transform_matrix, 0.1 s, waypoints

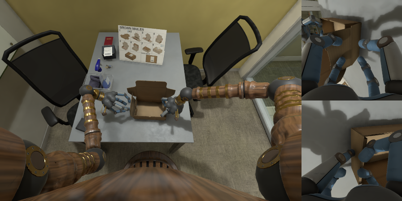R 513 -118 40, 1 31 -95, 74 64 22, 14, tips 0 1 178, 33 0 131, -1 34 132, -34 0 133. L 527 190 100, -3 -76 -65, -69 49 -54, 58, tips 0 38 179, 46 -1 179, 0 -40 179, -37 0 179. Base. Head 1 62. Camera 98 0 1005, 47 1 -89, 2 -100 0
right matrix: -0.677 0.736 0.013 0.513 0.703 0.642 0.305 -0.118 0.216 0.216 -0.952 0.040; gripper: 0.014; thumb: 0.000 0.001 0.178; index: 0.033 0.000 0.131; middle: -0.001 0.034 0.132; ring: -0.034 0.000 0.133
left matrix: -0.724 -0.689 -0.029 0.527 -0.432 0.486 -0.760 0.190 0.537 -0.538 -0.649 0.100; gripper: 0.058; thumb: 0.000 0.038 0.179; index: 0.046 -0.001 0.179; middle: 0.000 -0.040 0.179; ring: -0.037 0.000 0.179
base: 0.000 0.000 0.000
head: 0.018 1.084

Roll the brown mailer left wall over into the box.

right matrix: -0.676 0.737 0.009 0.513 0.713 0.650 0.264 -0.116 0.189 0.184 -0.965 0.035; gripper: 0.000; thumb: 0.000 0.008 0.174; index: 0.033 -0.001 0.134; middle: -0.002 0.033 0.134
left matrix: -0.724 -0.689 -0.027 0.526 -0.434 0.486 -0.758 0.157 0.536 -0.538 -0.651 0.092; gripper: 0.057; thumb: 0.000 0.037 0.178; index: 0.043 -0.001 0.180; middle: 0.000 -0.039 0.179
base: 0.000 0.000 0.001
head: 0.033 1.084
